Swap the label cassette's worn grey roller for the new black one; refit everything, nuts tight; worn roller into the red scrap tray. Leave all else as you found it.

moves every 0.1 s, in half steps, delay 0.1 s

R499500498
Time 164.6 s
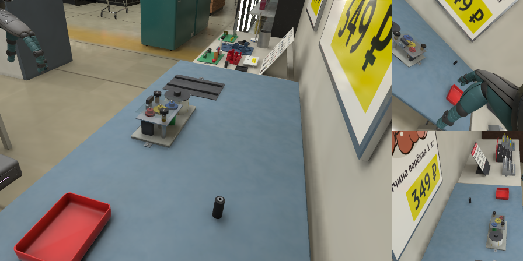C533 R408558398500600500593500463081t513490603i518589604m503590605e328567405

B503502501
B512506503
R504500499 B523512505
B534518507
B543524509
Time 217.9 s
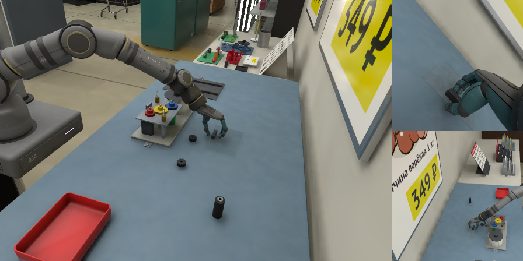C533 R527627443513599494594485471030t512517604i518560605m504560605e426552433

hold
R499496496
hold
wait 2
R498478499
R496456499
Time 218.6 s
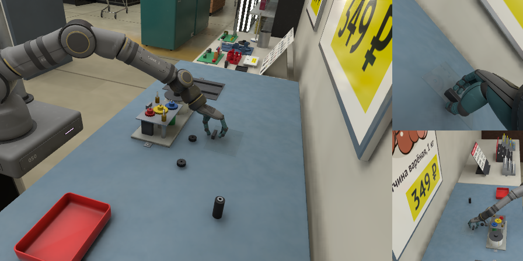C533 R527626443513599494594485471029t513519604i518560606m504560605e425552433

R482432495502506501500
R464420489503512503500
R433416483504522505500
R409416479504532507500
R393416473505536509500
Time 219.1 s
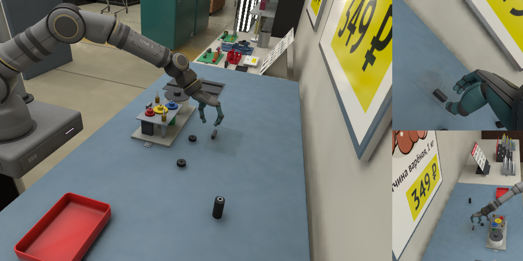C533 R520612441511599495592487463029t513519604i518560606m504560605e420542432

R388418471507540511500
R384424470507540511500
R382434470507542511500
R387456473507540511500
R400480476507536511500
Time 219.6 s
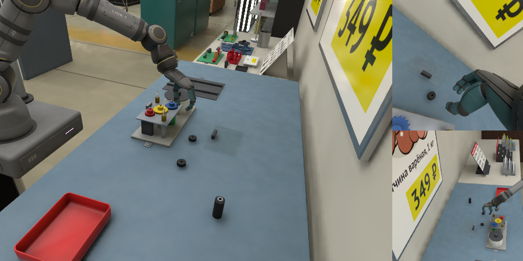C533 R496596436504600498578495438029t512519604i518560606m504560605e403525430

R429508482504526507500
R457530487502516506500
R481544493
R493550496
R498548499
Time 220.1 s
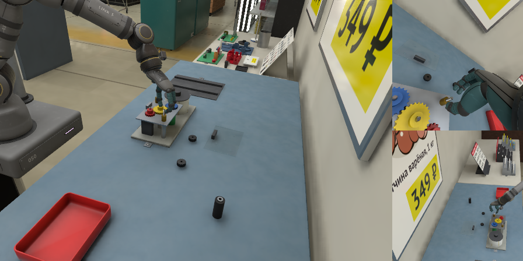C533 R484598433500600500568500427029t512519604i518560606m504560605e395521428

R499542498t500502500i500496500m500497500
R501528498t500504500i500494500m500495500
R501518498i500494500
Rt500504501i500494500m500495500
R499502498i500494500m500495500
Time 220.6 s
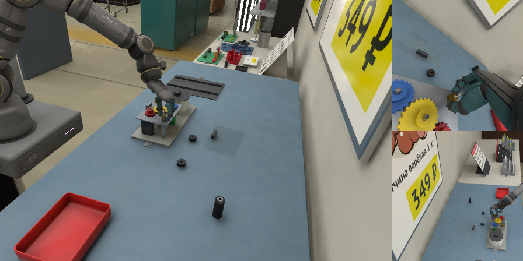C533 R484607433500600500568500427020t513522604i518554606m504556605e398523430

Rt500504500i500494500m499495500
Rt500506500i500494500m499495500
Rt500506500i500493500m500495500
Rt500501500i500499499m500495500
Rm500495500
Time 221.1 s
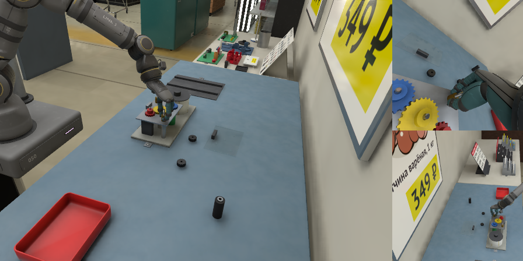C533 R484607433500600500568500427011t512526605i518549607m503549605e398523430

Rt500507498i499493498m500499499
Rt501512497i499490498m500499499
Rt501513496i499489497
Rm500498499
hold
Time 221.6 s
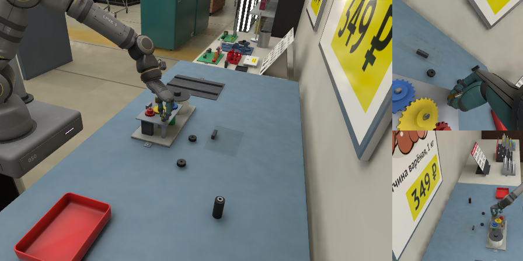C533 R484607433500600500568500427008t513527605i518547607m503548605e398523430

Rm501497498
R499496498
R499482498t501512497
R499464498i499490497
R499444498
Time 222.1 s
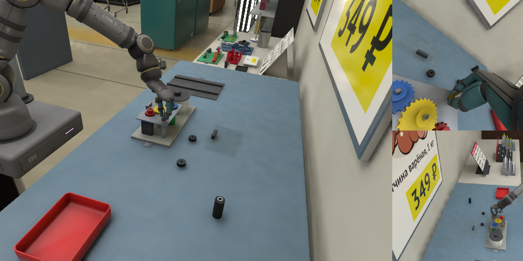C533 R484605433500600499568500427008t513527605i518547606m504548605e398523430

R499434496i499489496
R496432487t501513496
R492442471
R485474444m500496498
R480512420
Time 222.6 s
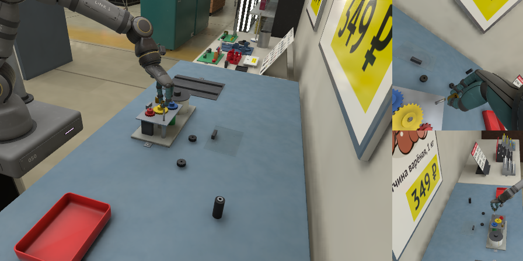C533 R483594432500600500568500427008t512527605i518547606m504548605e393520427

R478552411
R476576413
R478592419
R479598425
R481594433
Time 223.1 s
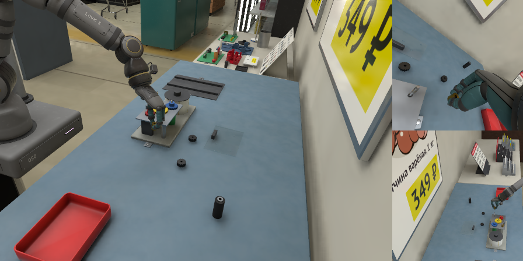C533 R478606413500600500568500427007t512527605i518546606m503548605e391519423

R485584444t501515496i499489496
R489570460
R493556475t502515495
R497546488e526514503
R498538494t501511497i500491497m500497499
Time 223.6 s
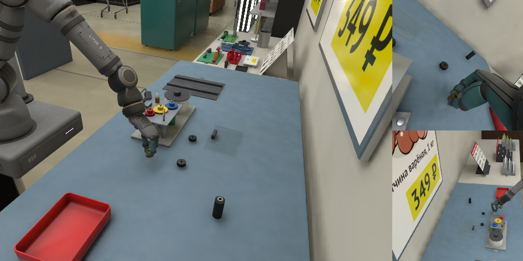C533 R476622404500600500568500427007t512527605i518547607m503548605e398522424

R499526498t500504499i500497499m500499500
R499514498t500499500i500501500m500501500
Rt500499500m500501500
Rt500498500i499502500m500502500
Rt500498500i499502500m500503500
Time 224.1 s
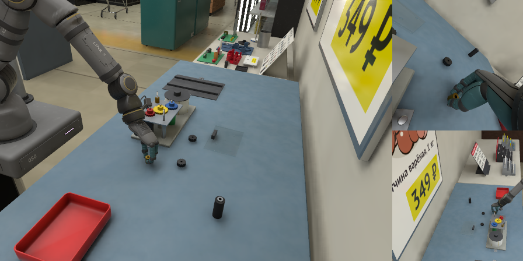C533 R476626404500600500568500427011t512525605i518548607m503549605e401523424

Rt500495500i499507499m500506500
Rt501491500i500513499m500511500
Rt501494499i500511499m500508500
Rt501497499i500506499
hold
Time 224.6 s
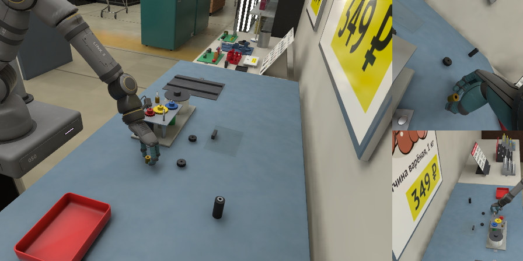C533 R476626404500600500568500427028t512518605i517559606m503559605e401523424

hold
R499478498
R500456500i501501500m500501500
R497432513
R496418530
R495406555
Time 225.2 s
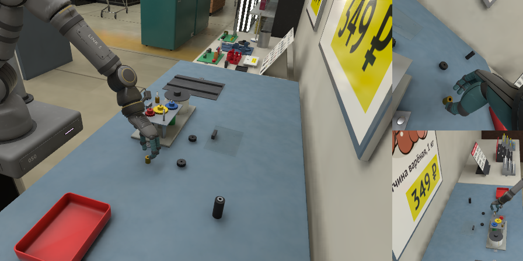C533 R476619405500600500568500427030t513518604i518561605m503561605e397521423

R492402575
R490402590
R488406599
R487426609
R486454616
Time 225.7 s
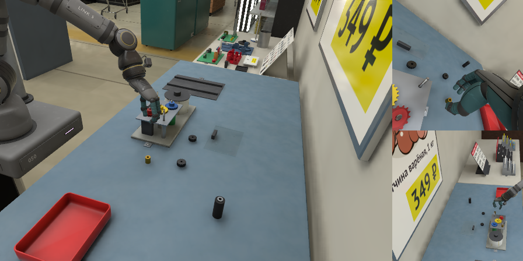C533 R474600420500600500568500427030t513518604i518561605m503561605e386517422

R487492605
R490522584
R495540551
R498548523
R500548506
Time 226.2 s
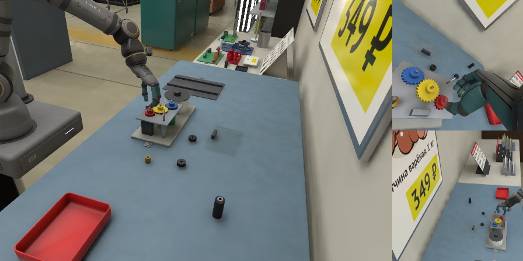C533 R472599441500600499568500427030t513518604i518561605m503561605e388518426

R500542500t500502500i500498500m500497500
R499530498t500505500i500496500m500495500
Rm500495500
Rt500504500i500496500m500495500
Rt500504500i500496500m500495500
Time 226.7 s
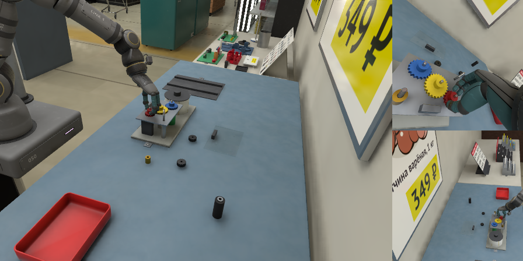C533 R471606441500600500568500427022t513522604i518558605m503556605e391519428

Ri500496500m500495500
R501500498t500503500i500496500m500495500
Rt500504500i500496500m500495500
Rt500499500i500495500m500499500
Rt500504499i499498499m500499499
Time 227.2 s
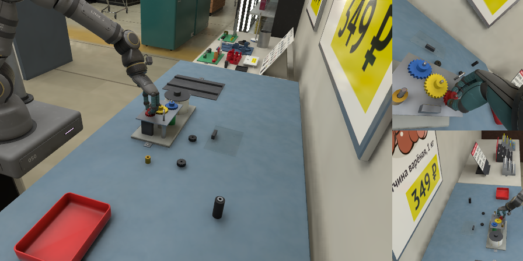C533 R472606441500600500568500427014t513525605i518553605m503550606e391519428

R499500498t501509497i499496498m500498498
Rt501512496m500497498
Rt501509498m501498499
Ri500495499m501497499
Rt500507498
